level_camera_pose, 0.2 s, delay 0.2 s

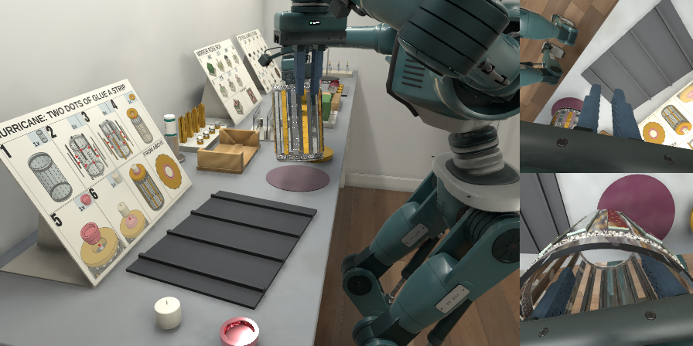R 92 273 1012, 5 96 -28, 28 26 93, 82. L 82 153 726, 0 100 0, -98 0 -21, 16. Base. Camera 459, 0 40 92, 100 0 0
R523568503505596472528526593082 L520538432500600500402500479016 B500500500

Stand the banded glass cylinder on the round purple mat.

R525576506499600499527501596110 L520538432500600499402500479016
